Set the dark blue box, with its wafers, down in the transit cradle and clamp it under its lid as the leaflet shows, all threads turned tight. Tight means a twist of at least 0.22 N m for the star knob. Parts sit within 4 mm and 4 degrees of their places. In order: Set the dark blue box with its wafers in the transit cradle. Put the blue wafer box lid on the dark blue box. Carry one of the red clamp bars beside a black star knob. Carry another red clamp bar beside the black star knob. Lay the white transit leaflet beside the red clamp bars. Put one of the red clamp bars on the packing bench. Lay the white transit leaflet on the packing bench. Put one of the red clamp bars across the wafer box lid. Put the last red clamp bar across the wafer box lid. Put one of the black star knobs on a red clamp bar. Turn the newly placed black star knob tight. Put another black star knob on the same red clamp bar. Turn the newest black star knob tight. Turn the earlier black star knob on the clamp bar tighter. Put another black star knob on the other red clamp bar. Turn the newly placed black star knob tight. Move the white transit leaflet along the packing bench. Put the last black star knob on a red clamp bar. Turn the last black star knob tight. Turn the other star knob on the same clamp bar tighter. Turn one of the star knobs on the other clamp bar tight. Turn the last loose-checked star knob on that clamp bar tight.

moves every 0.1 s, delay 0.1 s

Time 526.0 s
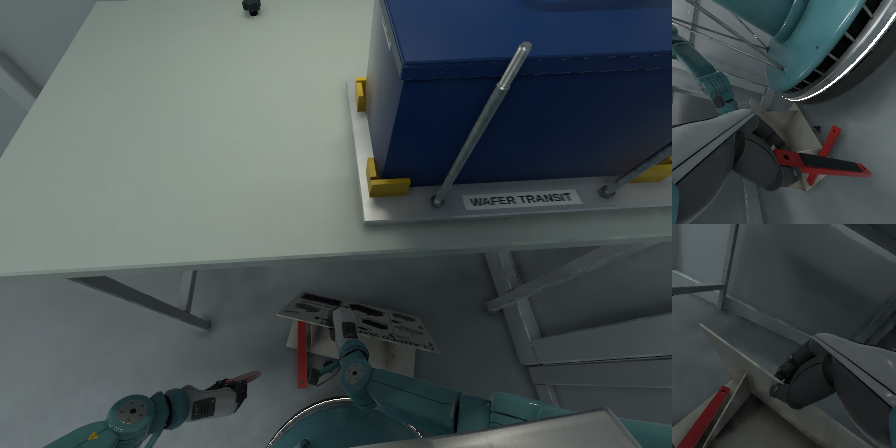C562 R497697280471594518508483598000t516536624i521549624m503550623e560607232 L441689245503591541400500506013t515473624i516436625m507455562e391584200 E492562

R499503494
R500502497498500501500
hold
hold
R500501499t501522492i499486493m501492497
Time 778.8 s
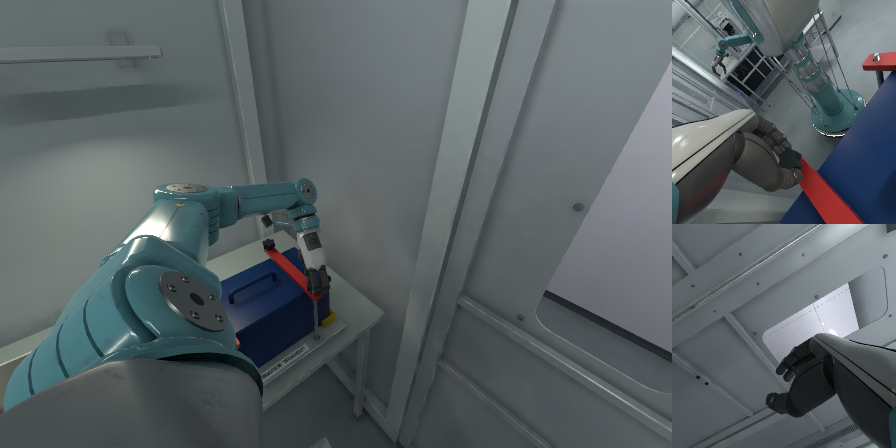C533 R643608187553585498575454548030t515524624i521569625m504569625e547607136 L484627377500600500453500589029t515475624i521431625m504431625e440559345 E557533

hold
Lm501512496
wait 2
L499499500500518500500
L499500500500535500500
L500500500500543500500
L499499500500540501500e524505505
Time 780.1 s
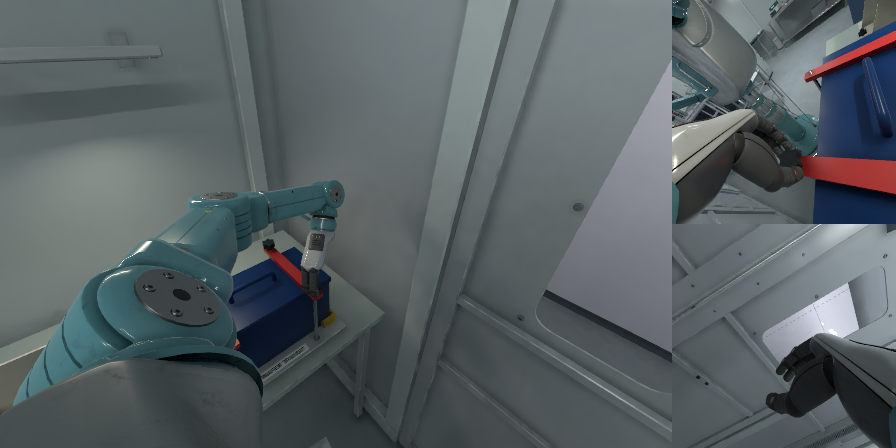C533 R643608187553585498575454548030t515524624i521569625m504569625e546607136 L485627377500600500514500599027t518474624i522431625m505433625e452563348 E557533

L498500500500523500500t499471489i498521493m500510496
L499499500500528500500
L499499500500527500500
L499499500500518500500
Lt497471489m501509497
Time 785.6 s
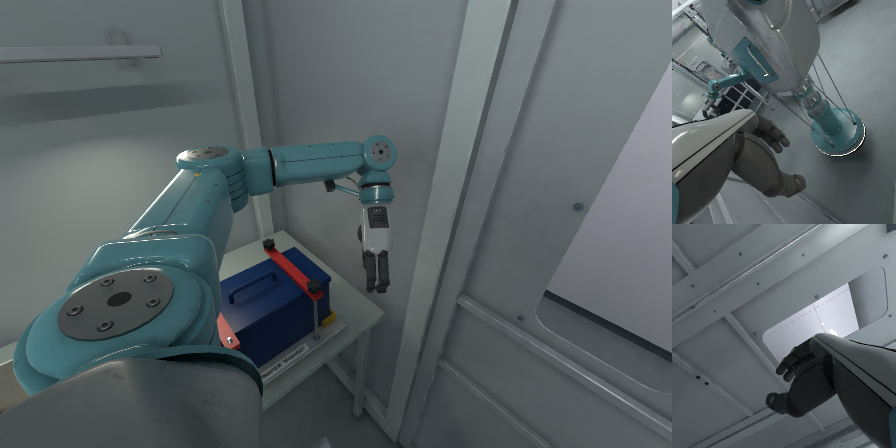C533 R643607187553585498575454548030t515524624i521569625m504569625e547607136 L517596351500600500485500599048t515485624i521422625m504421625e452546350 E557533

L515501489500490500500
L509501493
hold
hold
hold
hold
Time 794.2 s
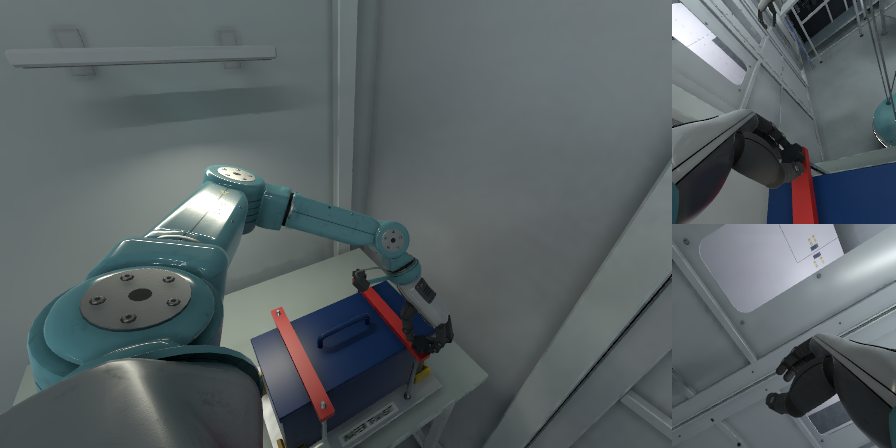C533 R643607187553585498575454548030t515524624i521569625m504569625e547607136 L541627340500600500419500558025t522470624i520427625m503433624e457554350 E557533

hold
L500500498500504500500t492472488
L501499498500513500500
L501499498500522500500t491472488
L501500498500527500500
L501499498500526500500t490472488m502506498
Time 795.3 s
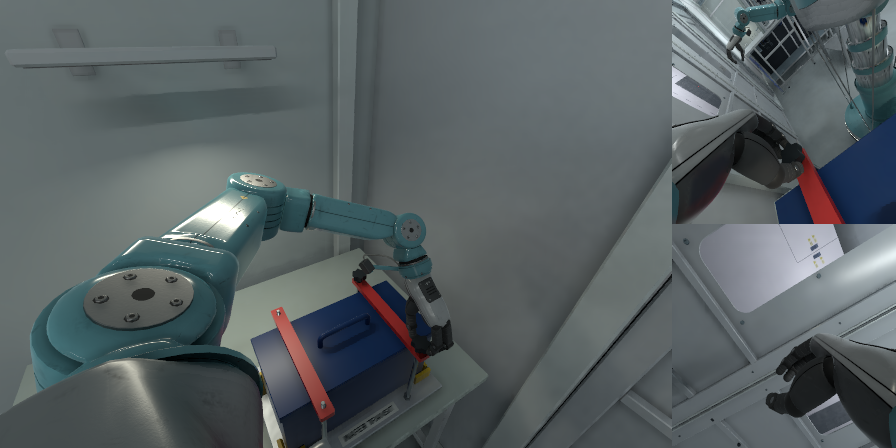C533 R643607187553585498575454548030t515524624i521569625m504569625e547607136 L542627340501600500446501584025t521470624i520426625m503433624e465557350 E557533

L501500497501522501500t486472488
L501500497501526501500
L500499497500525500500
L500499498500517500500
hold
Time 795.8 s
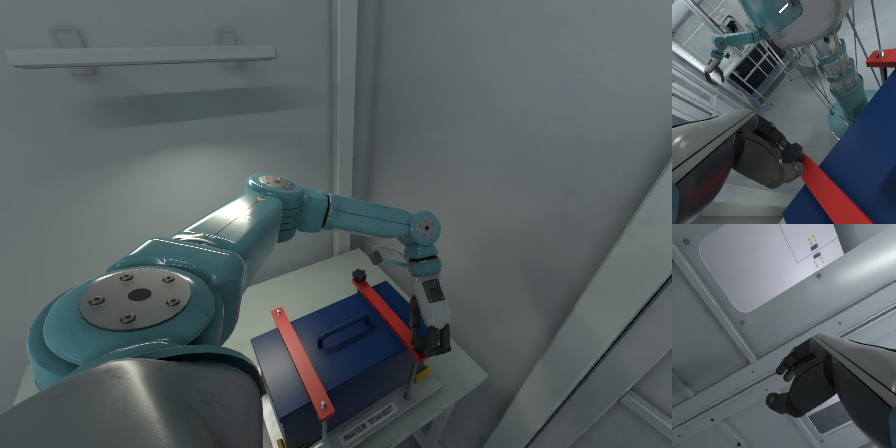C533 R643607187553585498575454548030t515524624i521569625m504569625e546607136 L543627339501600500476501597025t522470624i520426625m503434624e475558350 E557533

hold
L499500497500512501500
L499500497500521501500
L499499497500525501500
L497500498501523501500i501524493m501505499
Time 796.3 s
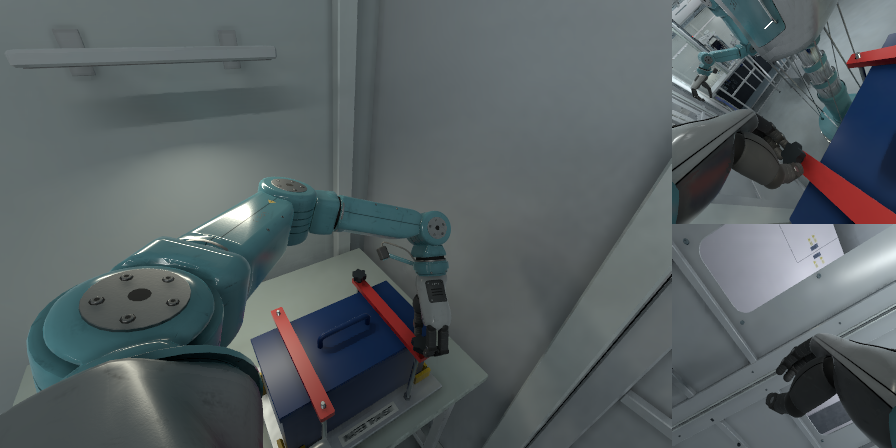C533 R643607187553585498575454548030t515524624i521569625m504569625e546607136 L543627339501600499490501600019t511466623i520428625m504436624e479559349 E557533

L495500501501515501500t513482494i500520494m500505499
Lt512493499i500517495m500506499
Li500517494
L493500507502501501500t509495499i500518494m500509497
Lt509495498i500519493m500510496
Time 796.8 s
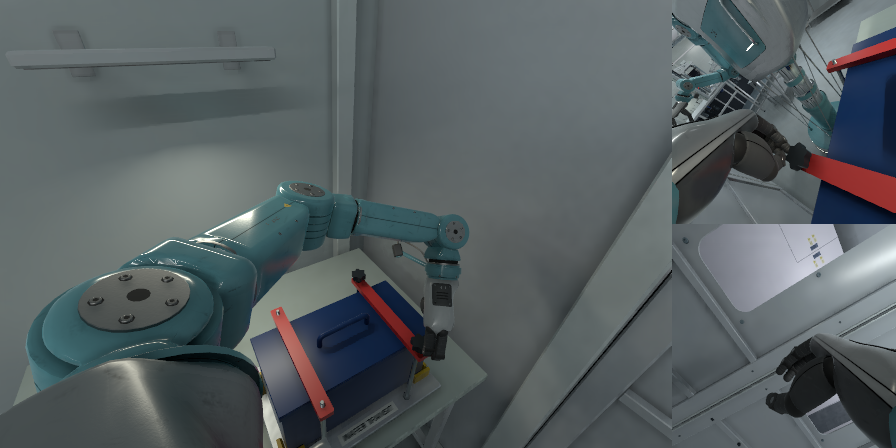C533 R643607187553585498575454548030t515524624i521569625m504569625e546607136 L544627337501600498512501599000t509444615i520435625m505437625e485560348 E557533

Lt509494498
hold
Lt506504502i501512496m499504498
Lt506524508i501498500m499494500
Lt504537509i501489500m499490500
Lt502538509i502488501m500490501
Lt504539506i502489500m500491501
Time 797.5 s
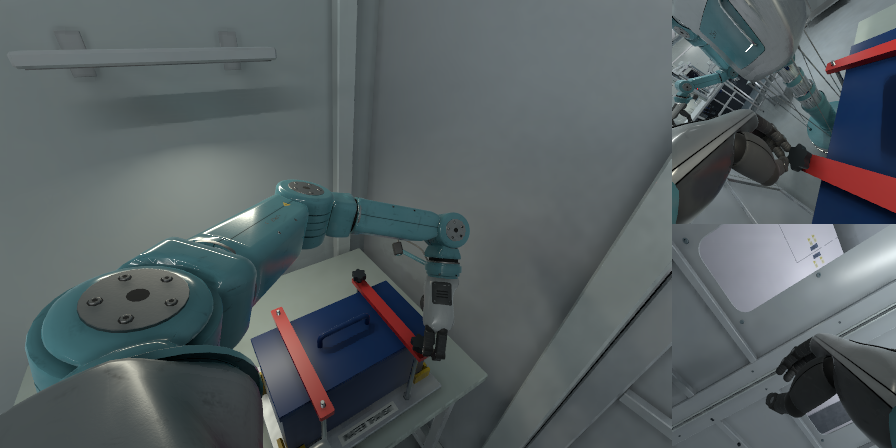C532 R643607187553585498575454548030t515524624i521569625m504569625e546607137 L544625338501600499513501599014t508458619i520429625m504431625e485559349 E557533

Lt508534503i501495500
Lt508515501i500499500
Lt504498501i500501500
Lt501491501i500502500m500499500
hold
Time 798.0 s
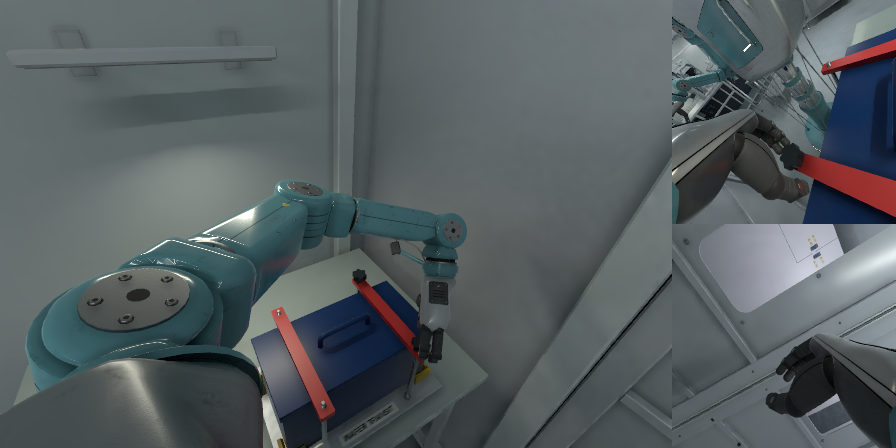C533 R643607187553585498575454548030t515524624i521569625m504569625e547607136 L543627339500600500512500599049t516487625i521423625m504424625e484559348 E557533

hold
L500499500t499500500i500498500m500498500
L500494500
L500489500e499492502
L500483500e498489502
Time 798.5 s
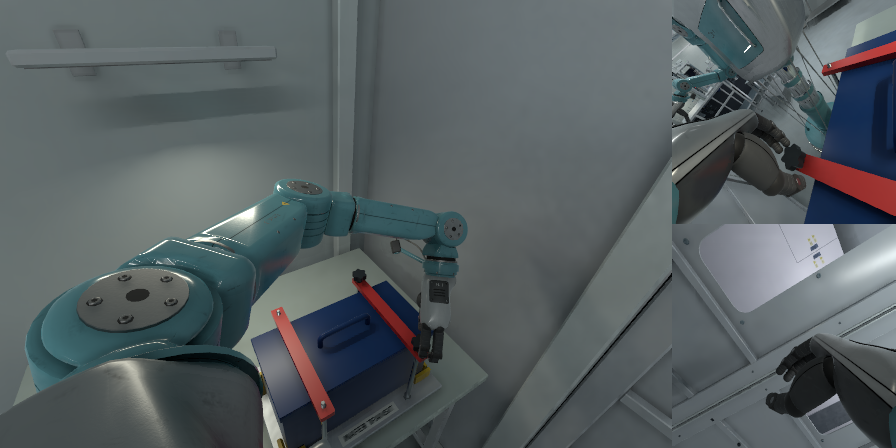C533 R643607187553585498575454548030t515524624i521569625m504569625e547607136 L543624339500600500513500599048t515485625i521422625m504422626e484558349 E557533

L500479500
L500479500
L500484500
L500491500
hold
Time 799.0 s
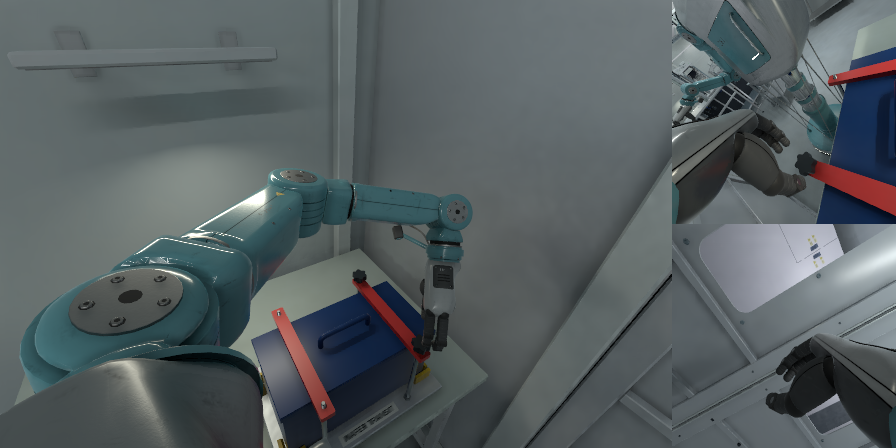C533 R643608187553585498575454548030t515524624i521569625m504569625e546607136 L543616339500600500512500599048t515485625i521422625m504422626e483554349 E557533

L500499500
hold
L501499500
L503491502500498500500
L506482504500496500500
L508478507500492500500
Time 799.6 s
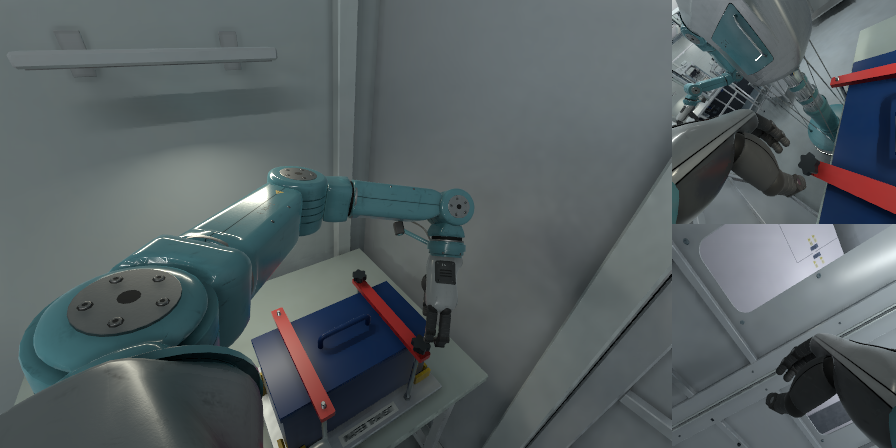C533 R643608187553585498575454548030t515524624i521569625m504569625e546607136 L544612340500600500510500600048t515485625i521422625m504422626e483553350 E557533

L508478509500488500500
L505480510500485500500
L502481509500483500500
L500481509500483500500e486489504
L498480510500482500500
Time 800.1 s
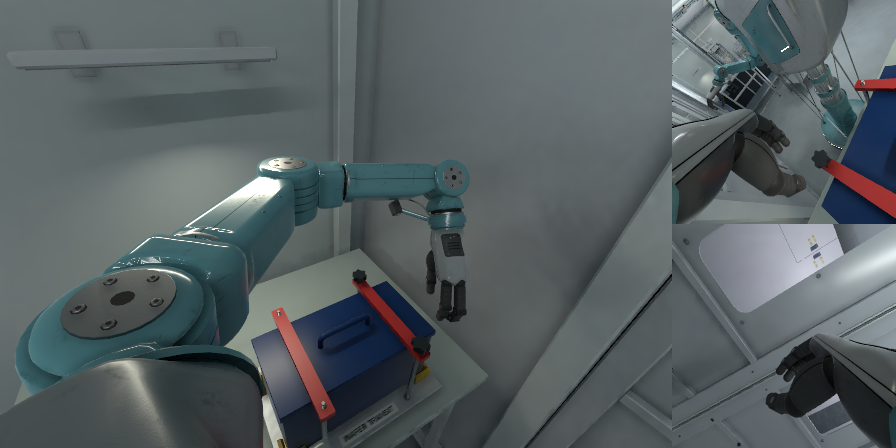C533 R643608187553585498575454548030t515524624i521569625m504569625e547607136 L546602344500600500486500599048t515485625i521422625m504422626e480550350 E557533

L496478512500481500500
L495476513500481500500
L493476513500481500500
L492475514500481500500
L491475515500481500500
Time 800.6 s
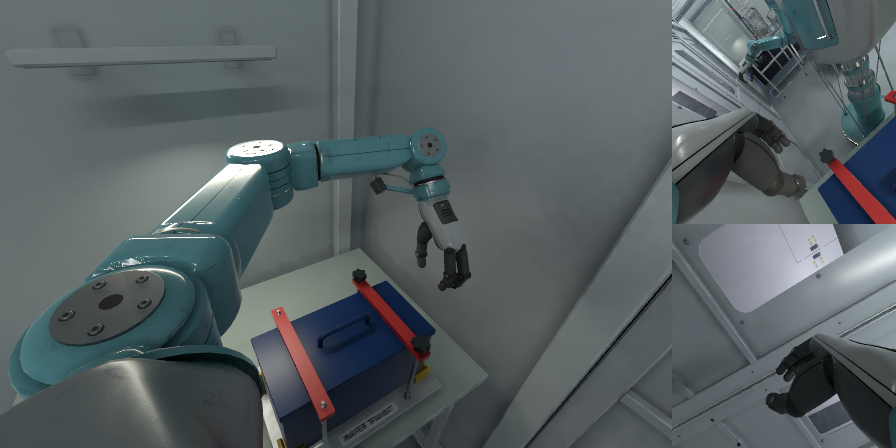C533 R643607187553584498575454548030t515524624i521569625m504569625e547607136 L543588351500600500450499587048t515485625i521422625m504422626e468543352 E557533

L490476515500482500500
L490478514499483499500
L490480513499484500500
L490483512500486500500
L491486511501488500500
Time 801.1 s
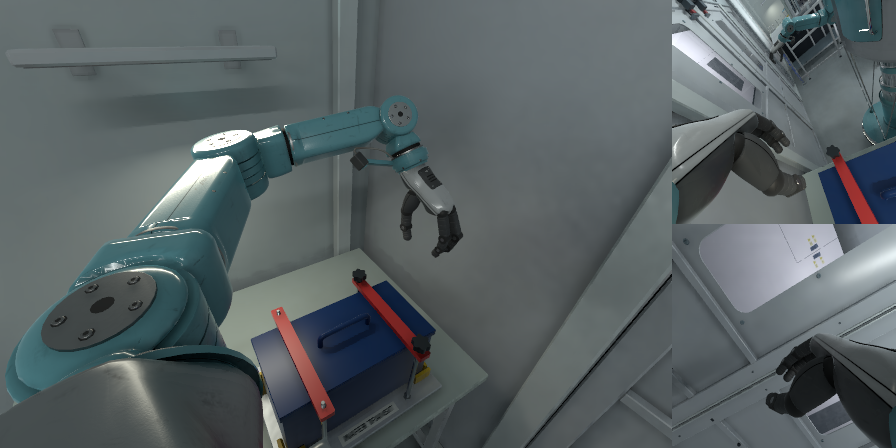C533 R643607187553585498575454548030t515524624i521569625m504569625e547607136 L538577358500600500426500567048t515485625i521422625m504422626e458540351 E557533

L492488510500489500500
L492488510500489500500
L492488510500489500500e488494498
L492489509500490500500
L495493505500493500500
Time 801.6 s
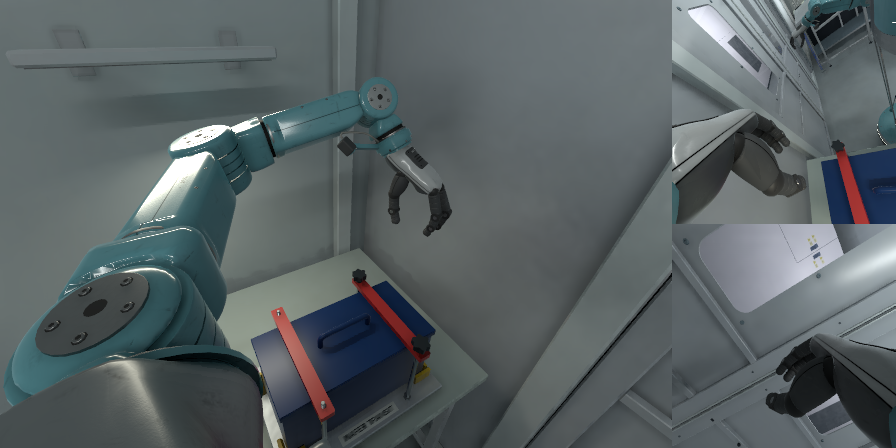C533 R643607187553584498575454548030t515524624i521569625m504569625e547607136 L534572363500600500415500553048t515485625i521422625m504422626e453539350 E557533

L498498502
hold
hold
hold
Le502504500
Le504509502
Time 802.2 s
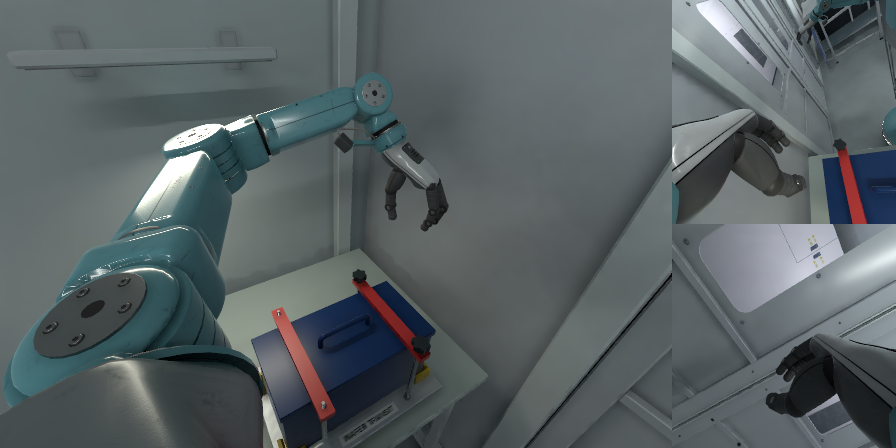C533 R643607187553584498575454548030t515524624i521569625m504569625e547607136 L533570364500600500413500549048t515485625i521422625m504422626e451539350 E557533

Re501500500 Le504512501
Le505516501
Le505515501
Le506514501
Le507514501
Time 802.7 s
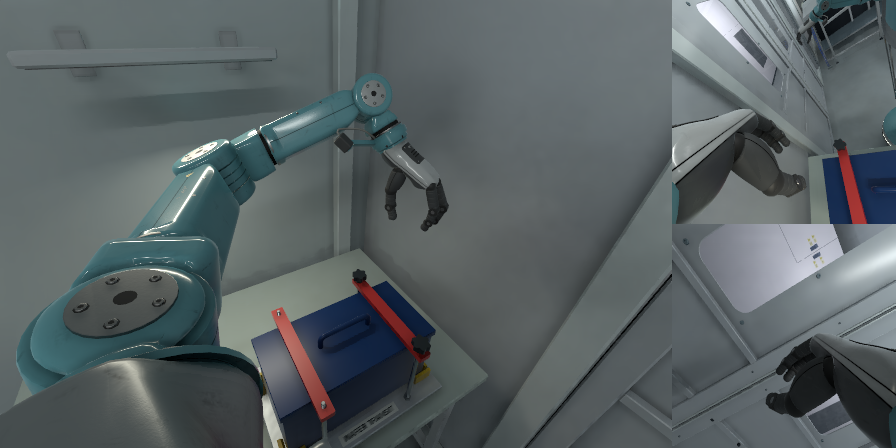C533 R643607187553585498575454548030t515524624i521569625m504569625e547607136 L533570364500600500413500549048t515485625i521422625m504422626e453546350 E557533

Le506515500
Le508515500
Le510516500
Le511518499
Le513518499
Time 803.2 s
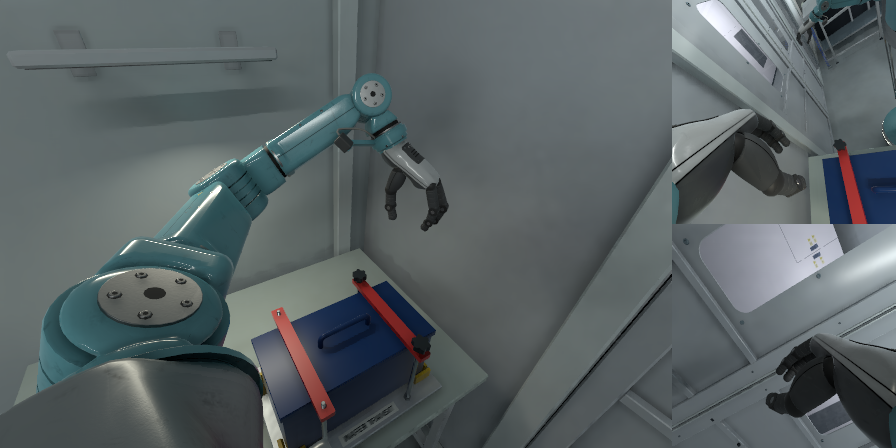C533 R643608187553585498575454548030t515524624i521569625m504569625e547607136 L533570364500600500413500549048t515485625i521422625m504422626e458555350 E557533

Le516519498
Le518521497
Le520521496
Le520518496
hold
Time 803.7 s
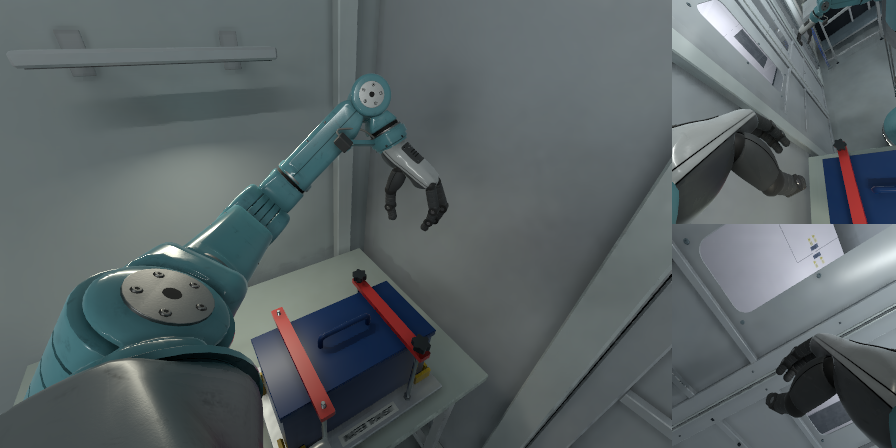C533 R643607187553585498575454548030t515524624i521569625m504569625e547607136 L533570364500600500413500549048t515485625i521422625m504422626e467565349 E557533

hold
hold
hold
hold
B503499496
B510498485
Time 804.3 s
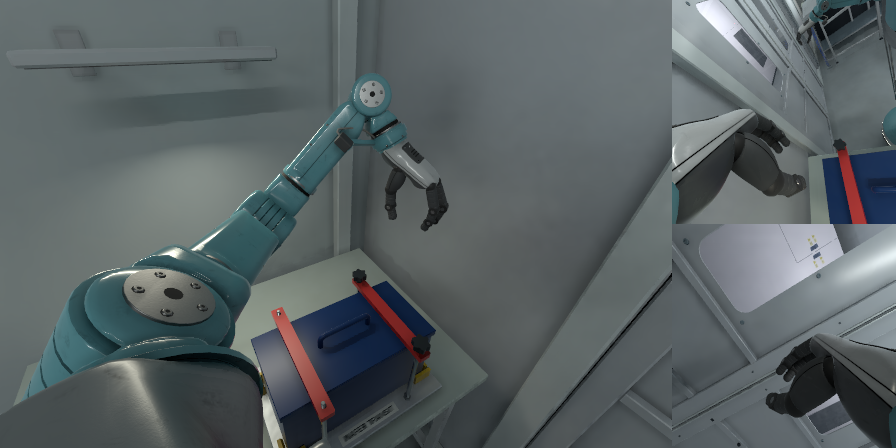C533 R643607187554584498575454548030t515524624i521569625m504569625e547607136 L533570364500600500413500549048t515485625i521422625m504422626e468566349 E557533

B517497475
B517498475
B509499486
hold
hold
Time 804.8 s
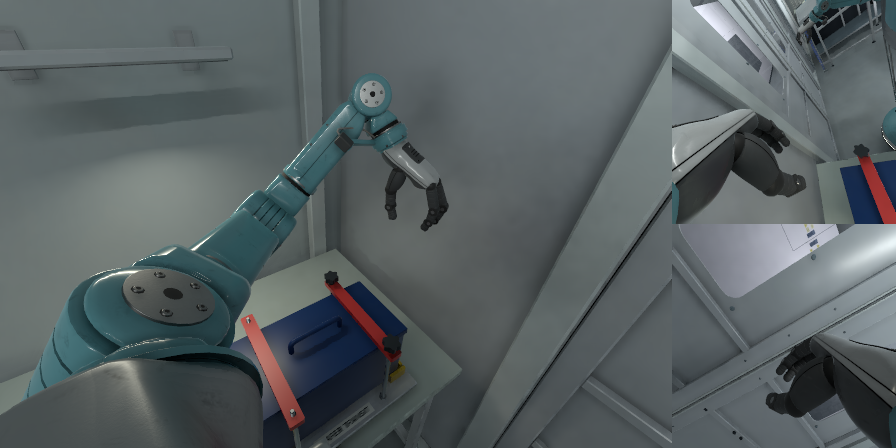C533 R642608187553585498575454548030t515524624i521569625m504569625e546607136 L533571364500600500413500549048t515485625i521422625m504422626e466565348 E557533

hold
hold
hold
hold
L495496504500495500500e490495501
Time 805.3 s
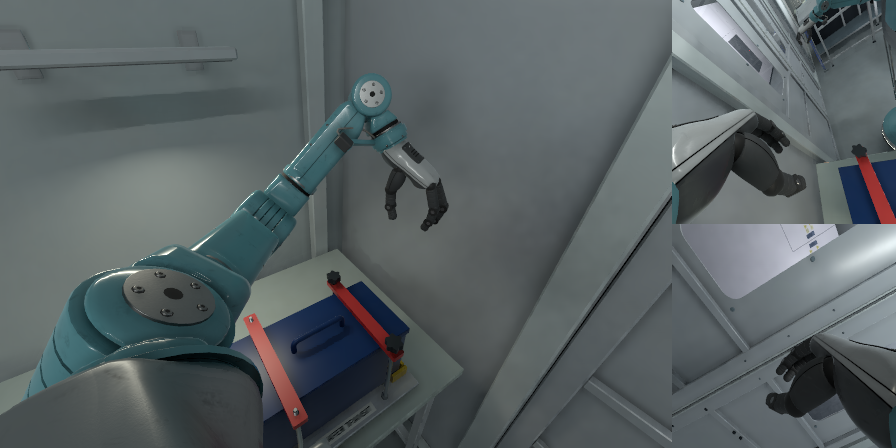C533 R643607187553584498575454548030t515524624i521569625m504569625e547607136 L533570364500600500413500549048t515485625i521422625m504422626e468566349 E557533

L491494509500490500500e481489503
L488492511500488500500e476486503
L488492510500488500500e478486502
L489492510500488500500e481490500
L489493510500488500500e484493499
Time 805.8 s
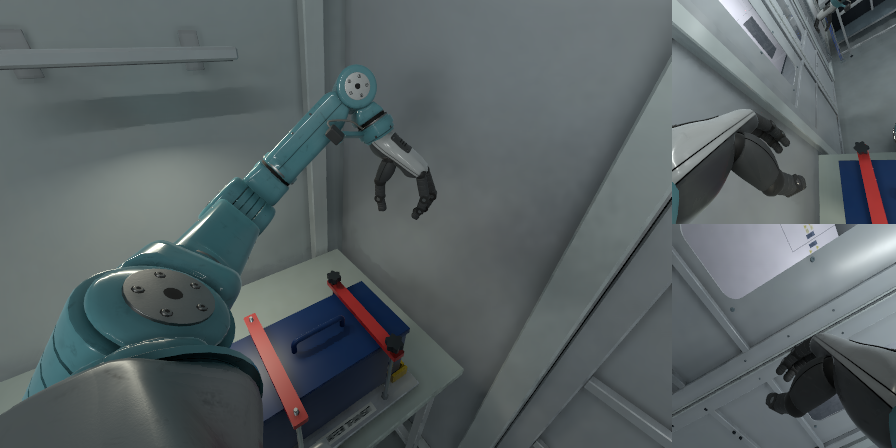C533 R643607187553584498575454548030t515524624i521569625m504569625e547607136 L527567369500600500405500531048t515485625i521422625m504422626e457560349 E557533

L487495512500486500500
L484497514500484499500
L482500514500482500500
L482501514500481500500
L482506514500481500500e470493492
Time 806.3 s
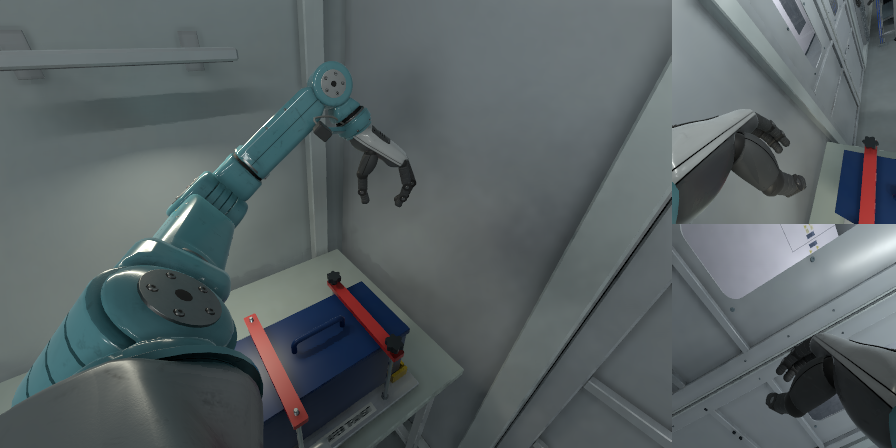C533 R643608187553585498575454548030t515524624i521569625m504569625e547607136 L520566375500600500400500505048t515485625i521422625m504422626e448557348 E557533

L482512513500481500500e472496491
L483516511500482500500e477505490
L483518511500482500500e485517490
L481529510500484500500
L480539510500486501500
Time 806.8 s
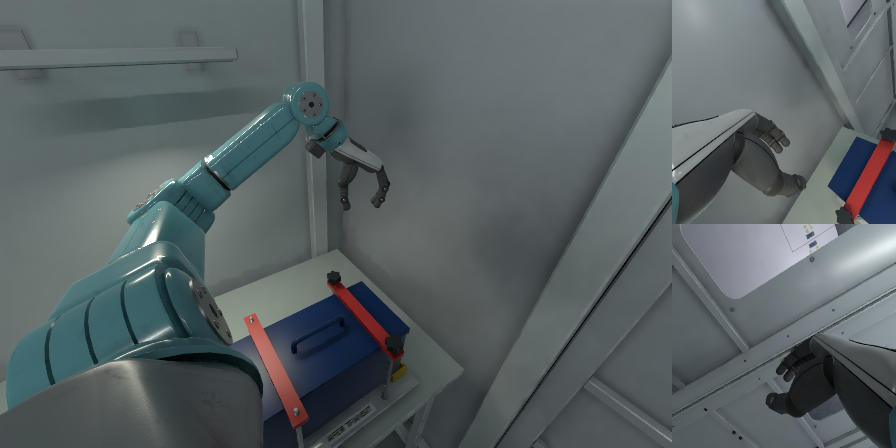C533 R643607187553585498575454548030t515524624i521569625m504569625e547607136 L510575382501600500405501469048t515485625i521422625m504422626e435563342 E557533

L480545509500488501500
L482544507500490501500
L487540504
L491534502501498500500
L493532501
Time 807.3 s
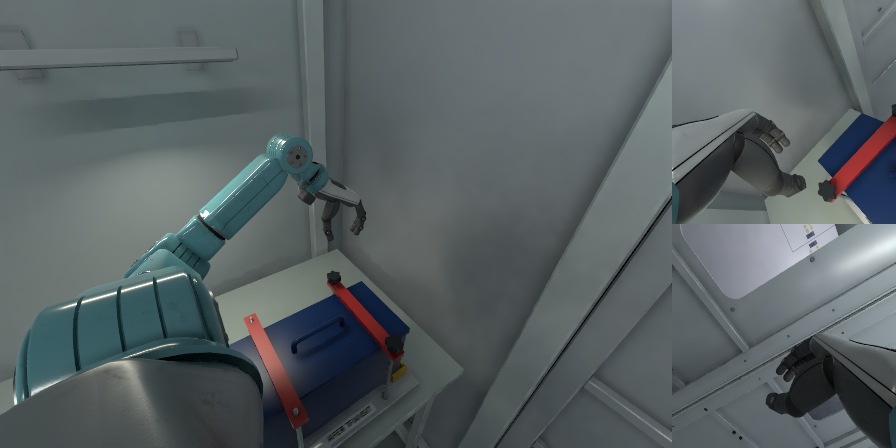C533 R643607187553585498575454548030t515524624i521569625m504569625e547607136 L502595385500600500410500456048t515485625i521422625m504422626e433578334 E557533

L494531500500500501500
L494531501
L494531501
L494531500
L494529500
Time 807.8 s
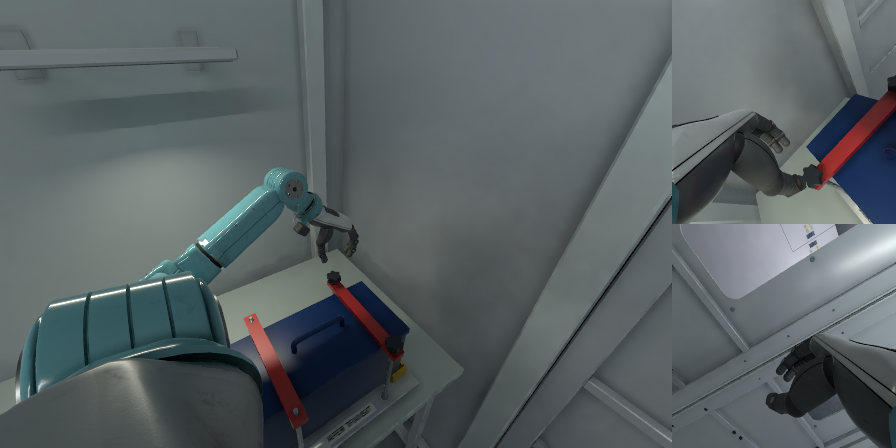C533 R643607187553585498575454548030t515524624i521569625m504569625e547607136 L498613385500600500411500455048t515485625i521422625m504422626e431587326 E557533

L496519500
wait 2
L500500500
L500500500500501500500t500499500i500501500
L500503500500504500500
L500506501500508500500
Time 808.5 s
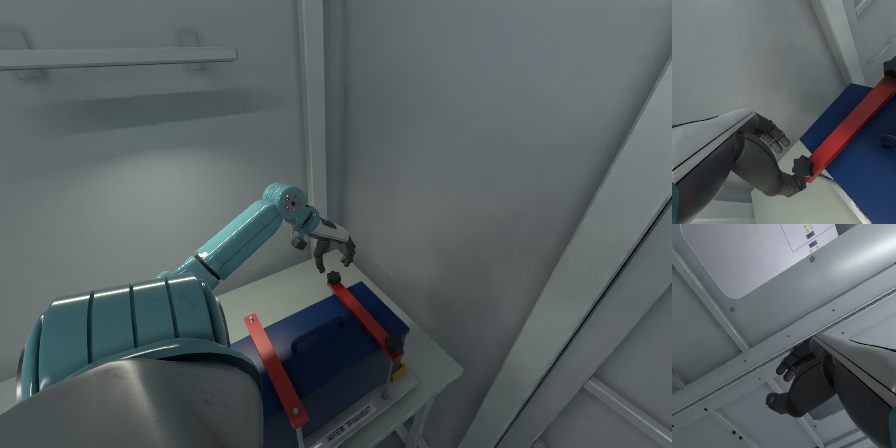C533 R643607187553585498575454548030t515524624i521569625m504569625e547607136 L497618385500600500410500457048t515485625i521422625m504422626e431589324 E557533

L500508501500510500500
L500508500500510499500
L500508500500509499500
L500508500500509500500
L500510500
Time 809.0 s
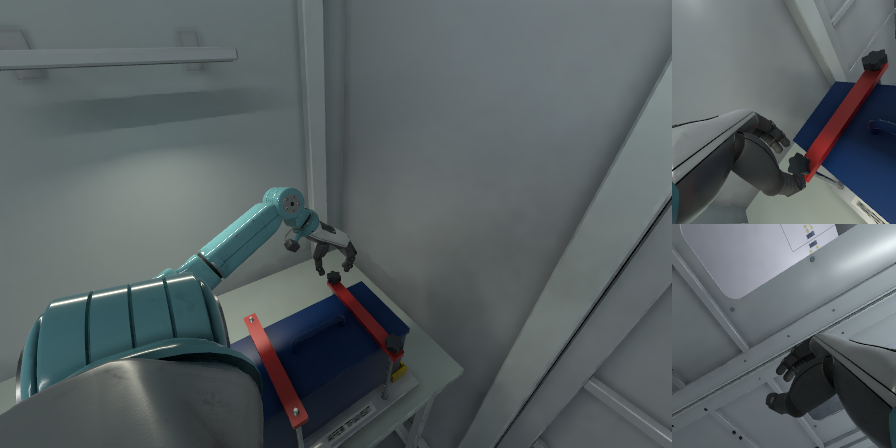C533 R643607187553585498575454548030t515524624i521569625m504569625e547607136 L497621385501600500404501471047t515484625i521422625m504422626e432589325 E557533

L500512500500502500500
L500511500
L500508500t500497500i500503500m500503500
Lt500494500i500505500m500505500
Li500505500m500505500
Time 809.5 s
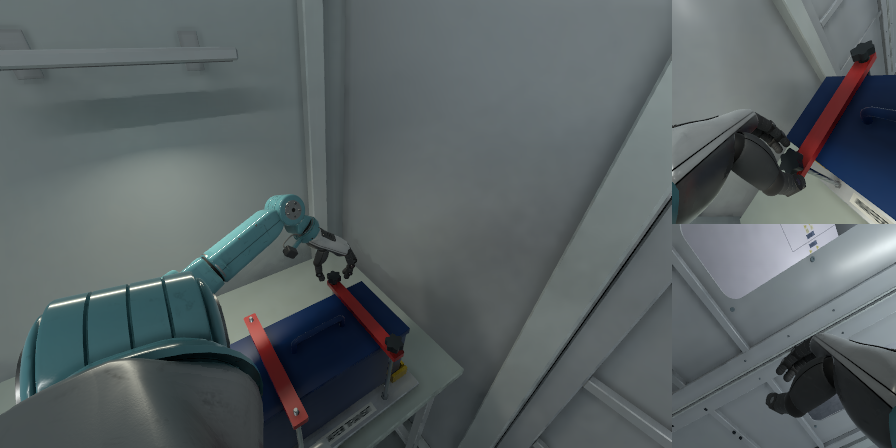C533 R643607187553585498575454548030t515524624i521569625m504569625e547607136 L497627385500600500403500476045t515483625i521424625m504423626e433590325 E557533

Lt500495500i500505500m500505500
Lt500495500i500505500m500505500
Lt500495500i500505500m500506500
Lt500499500i500505500m500506500
Lt500500499i499500500m500503500
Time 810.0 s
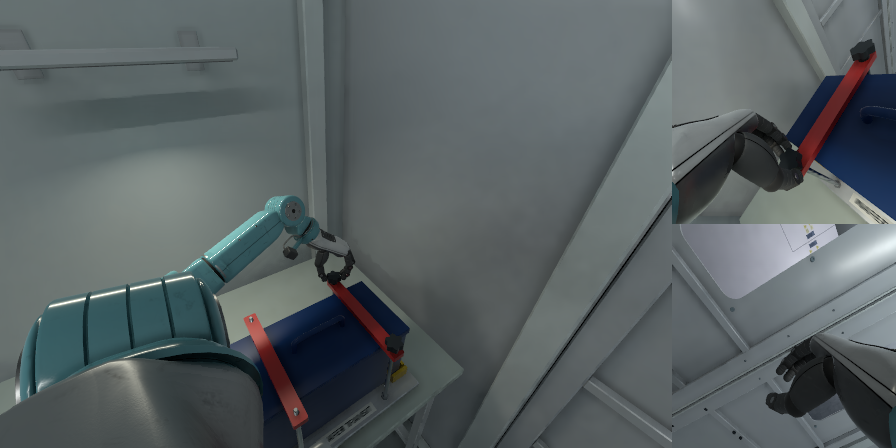C533 R643607187553585498575454548030t515524624i521569625m504569625e547607136 L497627385500600500403500476031t515477625i521431626m504431626e433590325 E557533

Lt501486496i499507498m500503498
Lt502474492i499514496m500506497
Lt503466488i499520493m500510496
Lt503468489
hold
Lm501510496
hold
L500500500500503500500
